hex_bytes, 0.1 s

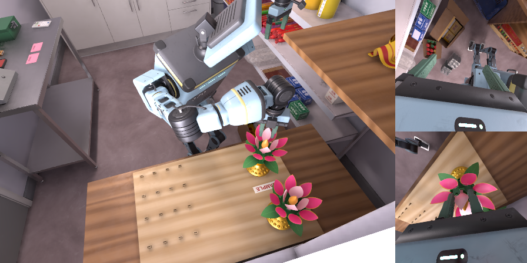R 219 675 471, -1 100 -10, 97 -1 -25, 32. L 331 549 974, 0 100 0, -76 0 -65, 110. Base. Camera 890, -6 81 59, 100 7 0

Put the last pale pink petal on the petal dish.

7F580081D800800800BC0800800800800800800000800800800
